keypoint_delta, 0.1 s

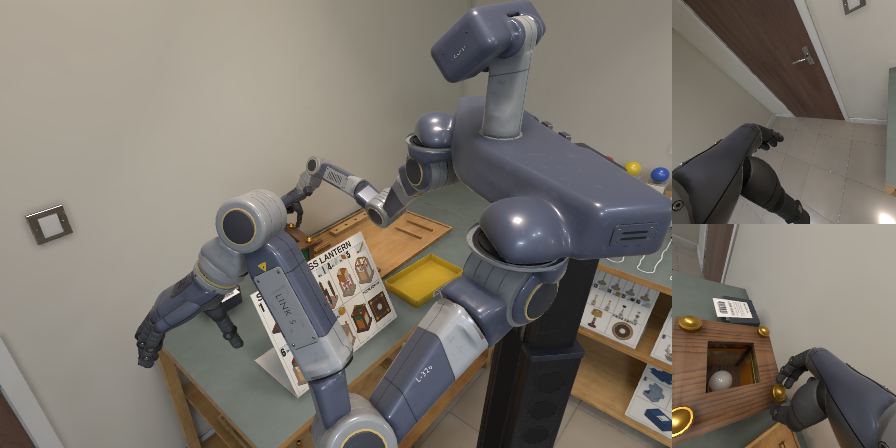R -192 753 1333, 1 100 0, -100 1 8, 28, tips 15 25 125, 24 68 125, 6 68 125, -10 41 64, -22 40 58. L -225 458 467, 0 100 0, 100 0 6, 96, tips 15 12 123, 21 -106 124, 4 -106 125, -13 -107 122, -28 -104 102. Base. Camera 963, -2 49 87, 100 4 0

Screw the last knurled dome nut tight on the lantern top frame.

R500499500490501508508500492t500506500i500496500m501496501r500500502l500500501 L500500500 B500500500
